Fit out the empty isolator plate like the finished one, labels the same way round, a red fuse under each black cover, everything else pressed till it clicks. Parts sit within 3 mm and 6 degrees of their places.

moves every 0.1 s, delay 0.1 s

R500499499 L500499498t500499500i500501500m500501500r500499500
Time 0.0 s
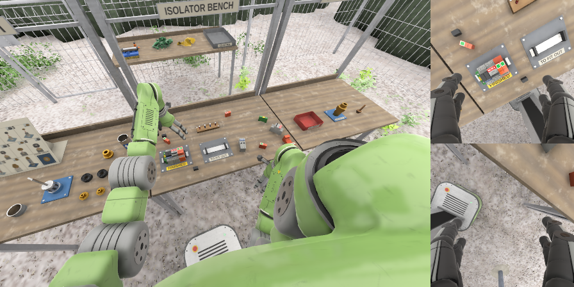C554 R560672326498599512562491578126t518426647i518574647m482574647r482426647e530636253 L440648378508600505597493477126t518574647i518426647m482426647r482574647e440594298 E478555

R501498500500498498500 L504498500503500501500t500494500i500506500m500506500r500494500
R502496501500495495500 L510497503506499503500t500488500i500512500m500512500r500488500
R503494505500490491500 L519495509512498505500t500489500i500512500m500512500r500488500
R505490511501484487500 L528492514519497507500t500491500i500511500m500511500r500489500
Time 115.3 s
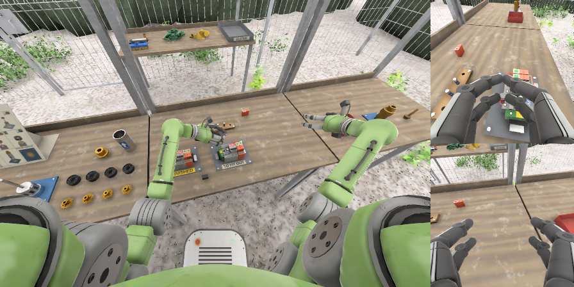C554 R614620377493557582600500508093t518445647i518554647m482554647r482445646e567607272 L506641367580554526531500405000t518507646i518493646m482490647r482512646e448619276 E500554

L507512481499507499500
L502510492
L500504497
hold
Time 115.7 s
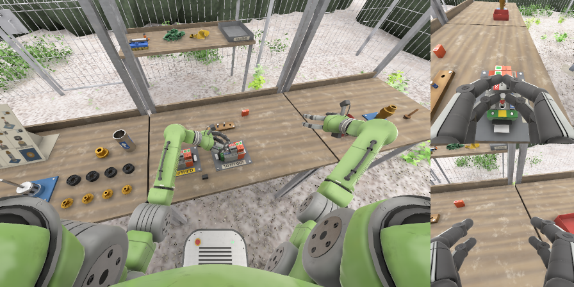C554 R614620377493557582600500508093t518445647i518554647m482554647r482445646e567607272 L509645360582554519523499403000t518507646i518493646m482490647r482512646e448620272 E500554

hold
L498502498
L497505497501500500500
hold
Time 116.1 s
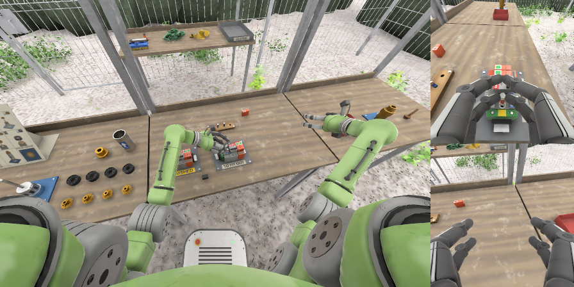C554 R614620377494557582600500508093t518445647i518554647m482554647r482445646e567607272 L509646360582554519523499403000t518507646i518493646m482490647r482512646e448621272 E500554

L499502499
L499505499
L499510499
L499512499
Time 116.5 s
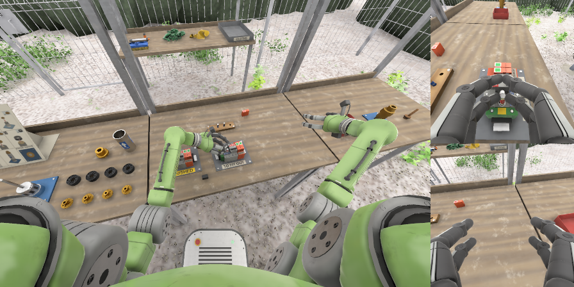C554 R614620377494557582600500508093t518445647i518554647m482554647r482445646e567607272 L508649360582553519523500403000t518507646i518493646m482490647r482512646e448622271 E500554

L499510499t500499499
L499506499t500502500i500500499m500502499r500498499
Lt500507501i500494501m500496500r500502500
Lt500510501i500490501m500493500r500505500
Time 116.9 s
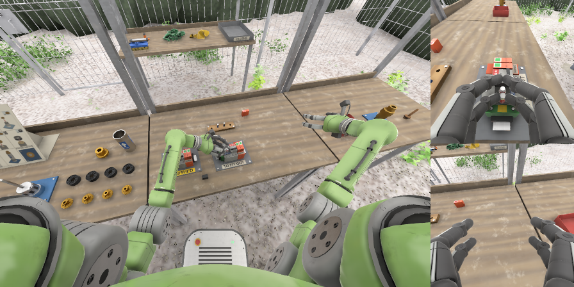C554 R614620377494557582600500508093t518445647i518554647m482554647r482445646e567607272 L508652360582553519523500403001t518509646i518493646m482489647r482513646e448622271 E500554

Li500490501m500492500r500505500
Lm500495500
hold
hold
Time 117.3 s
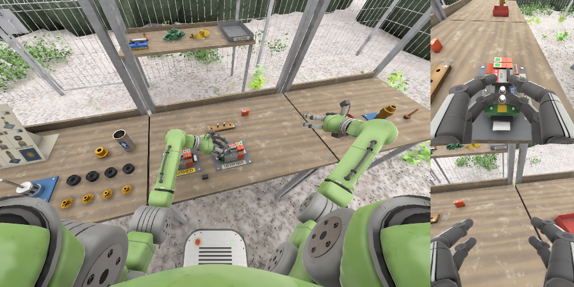C554 R614620377494557582600500508093t518445647i518554647m482554647r482445646e567607272 L508652360582553519523500403018t518517647i518483647m482483647r482517646e448622271 E500554

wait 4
L499489499
L499478499
L499471499
L500473499
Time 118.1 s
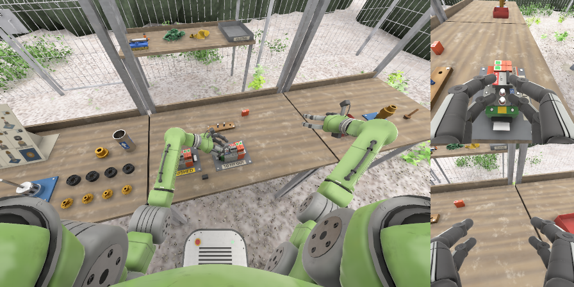C554 R614620377494557582600500508093t518445647i518554647m482554647r482445646e567607272 L508646360582553519523500403019t518517647i518483647m482483647r482518646e448621271 E500554

L500483499
hold
L499499499
hold
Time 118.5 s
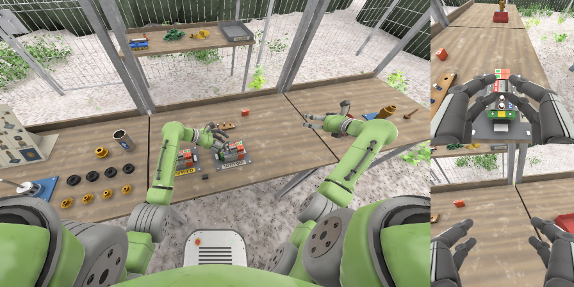C554 R614620377493557582600500508093t518445647i518554647m482554647r482445646e567607272 L509641360582553519523500403019t518517647i518483647m482483647r482518646e448619272 E500554

B500501500
B497509500
B493524499
B490539499
B488548499
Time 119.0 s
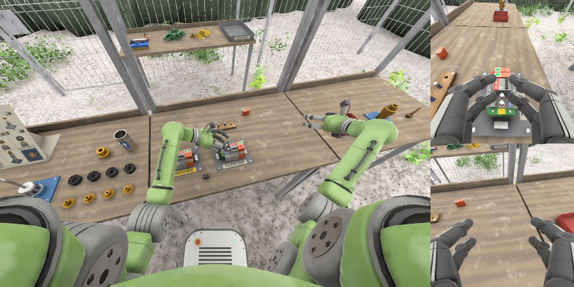C554 R612622376493558581600501508093t518445647i518554647m482554647r482445646e560607271 L507641359582554519523500403019t518517647i518483647m482483647r482518646e442619270 E500554

B487549499
B489542499
L504500500500501500500 B493528499
hold
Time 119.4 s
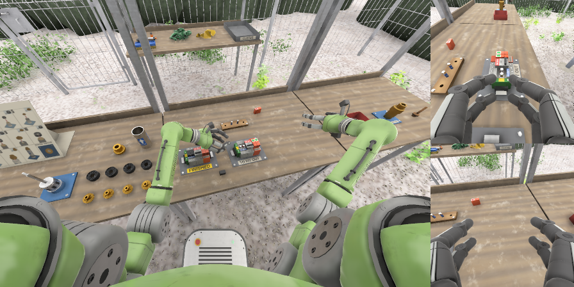C554 R615619377494557582600499508093t518445647i518554647m482554647r482445646e569607273 L509640360583553519523500403019t518517647i518483647m482483647r482518646e451619273 E500554

hold
hold
hold
hold
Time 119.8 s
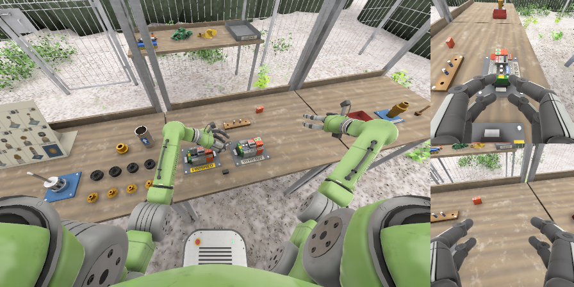C554 R614621377493558582600501508093t518445647i518554647m482554647r482445646e566607272 L509641360582554518522500402019t518517647i518483647m482483647r482518646e447619272 E500554

hold
hold
hold
hold
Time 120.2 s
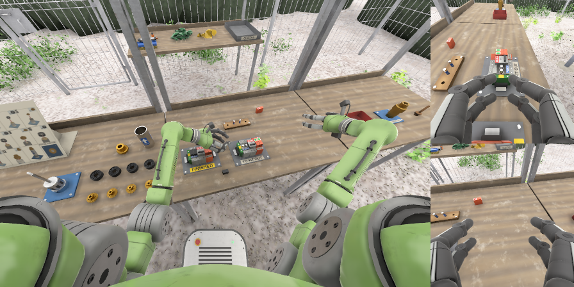C554 R614620377494557582600500508093t518445647i518554647m482554647r482445646e568607273 L509641360583553519522500402019t518517647i518483647m482483647r482518646e449619273 E500554

hold
L500501497500504501500
L499502494500509502500
L499503491500514503500
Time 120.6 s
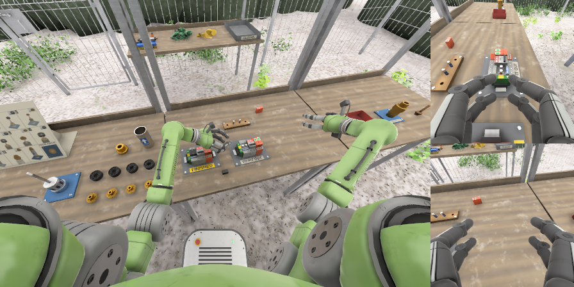C554 R614621377493557582600500508093t518445647i518554647m482554647r482445646e566607272 L508641359583554517520500402019t518517647i518483647m482483647r482518646e447619273 E500554

L500505489499519505500t500503500i500497500m500497500r500502500
L501506487500523506500t500508500i500492500m500492500r500508500
L501507486500525507500t500512500i500488500m500488500r500512500
L501507485501526507500r500510500
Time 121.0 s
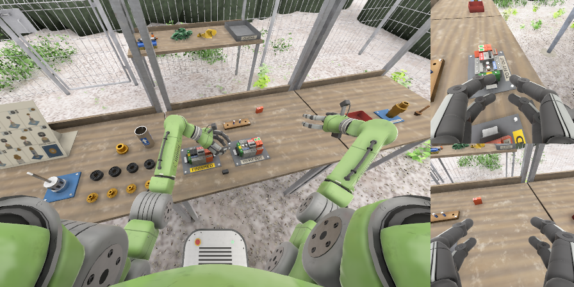C554 R614620377494557582600500508093t518445647i518554647m482554647r482445646e567607272 L509643355581559496495500400024t518520647i518480647m482480647r482520646e449616281 E500554

L502507484502526507500
L502507484502526507500
L502507484503526506500
L502507484503525506500
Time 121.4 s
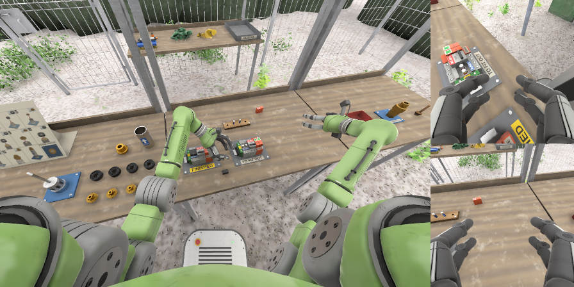C554 R614620377494557582600500508093t518445647i518554647m482554647r482445646e567607272 L509647348568567469459500409043t518530647i518471647m482471647r482529646e453609291 E500554

L502507484504525506500
L502507484504526505500
L502507484505526505500
L502507484506526504500
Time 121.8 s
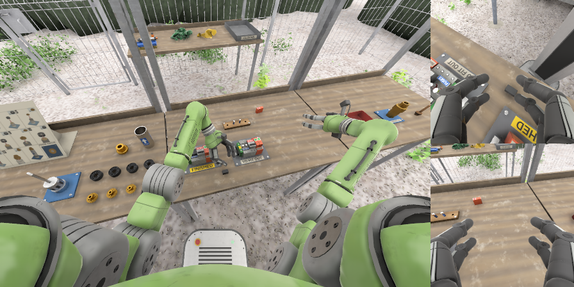C554 R614620377494557582600500508093t518445647i518554647m482554647r482445646e567607272 L510650341548573452429500430043t518530647i518470647m482470647r482530646e459604297 E500554

L502507483506525504500
L502507484505523503500
L502508486505521503500
L501511490504515502500
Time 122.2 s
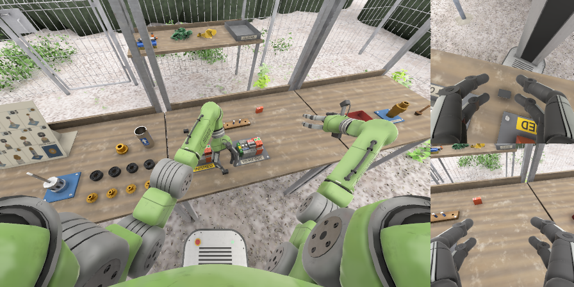C554 R614620376494557582600500508093t518445647i518554647m482554647r482445646e566607272 L510654334525579444409500460043t518530647i518470647m482470647r482530646e465600298 E500554

L500513493502509501500
L499510496
hold
L499500499
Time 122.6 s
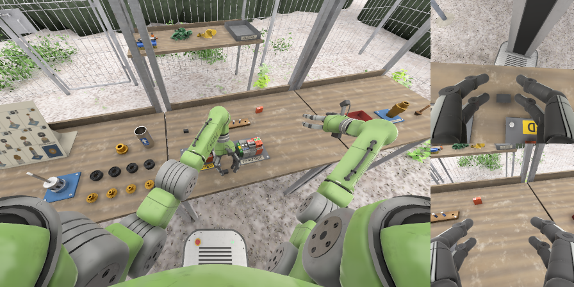C554 R614620377494557582600500508093t518445647i518554647m482554647r482445646e566607272 L510659332514582444403499474043t518530647i518470647m482470647r482530646e468601297 E500554

hold
L499500499t500498500i500502500m500502500r500498500
L497505500t500494498i500509498m500508498r500492498
L495511500501500499500t500498500i500502500m500502500r500498500e498506500
L495515500e498506500
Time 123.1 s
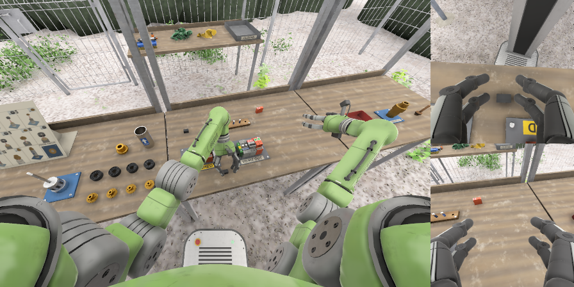C554 R614620377493557582600500508093t518445647i518554647m482554647r482445646e566607272 L510660332515582444403500474036t518526646i518475646m482474646r482526646e467603297 E500554

L497515499e500505501
L499510499
hold
hold
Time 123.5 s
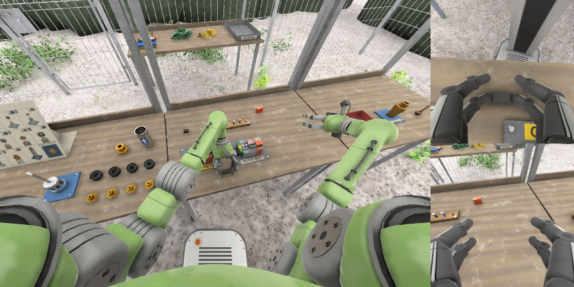C554 R614620377494557582600500508093t518445647i518554647m482554647r482445646e567607272 L509665332515582445403500474038t518528647i518473647m482473647r482527646e467604297 E500554

Lt500497500i500503500m500503500r500498500
Lt500495500i500505500m500505500r500496500
Lt500495500i500505500
Lt500495500i500505500m500505500r500496500
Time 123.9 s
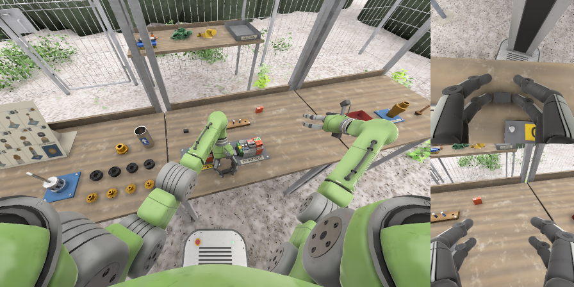C554 R614620377493557582600500508093t518445647i518554647m482554647r482445646e566607272 L509665332515582445403500474032t518524647i518476647m482476647r482525646e467604297 E500554

Lt500496500i500504500m500504500r500496500
Lt500495498i500506498m500506498r500494498
L499497499t500487495i500519493m500519493r500481493
L499488499t501500500i500500501m500502500r500497500
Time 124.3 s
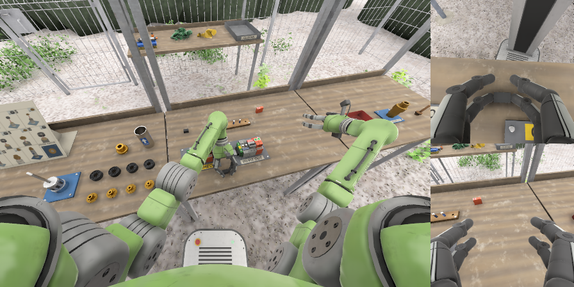C554 R614620377493557582600500508093t518445647i518554647m482554647r482445646e566607272 L509665332515582445403500474020t518518646i518482646m482479646r482522646e467604297 E500554

L499478499t500503502i500496502
L499473499t500507503r500497501
L499474499
L499483499m500503500r500496500
